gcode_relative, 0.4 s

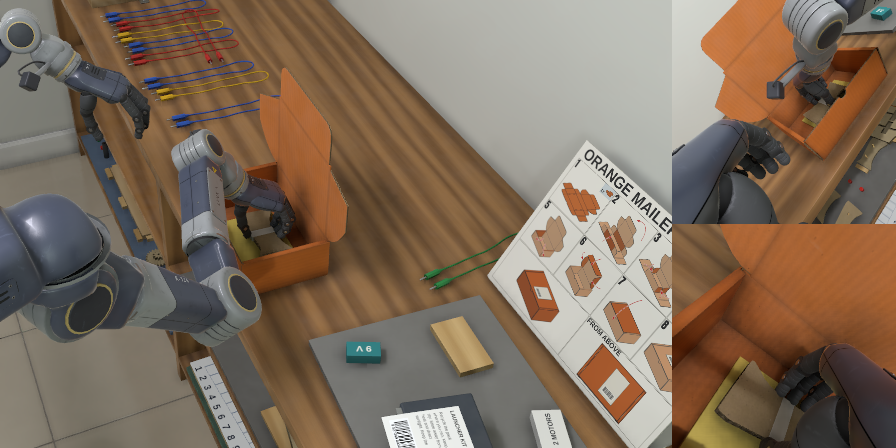R 606 -43 829, 0 0 -100, 89 -45 0, 39, tips 15 18 125, 21 72 125, 4 72 126, -13 72 122, -27 68 109. L 501 206 981, 9 -11 -99, -62 77 -14, 57, tips 15 -10 124, 21 -83 125, 4 -82 125, -12 -84 122, -27 -85 109. Base. Camera -314 -895 1925, 61 45 -65, 62 -78 4

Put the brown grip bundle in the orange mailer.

T1 G91 G1 X-0.1 Y-0.3 Z-2.9 A0.0 B0.0 C0.0 S23.6
T1 M100 (thumb) 1.4 0.5 -0.6
T1 M100 (index) 0.3 -0.2 0.8
T1 M100 (middle) -0.1 -0.9 0.2
T2 G91 G1 X0.0 Y0.0 Z0.0 A0.0 B0.0 C0.0 S57.4
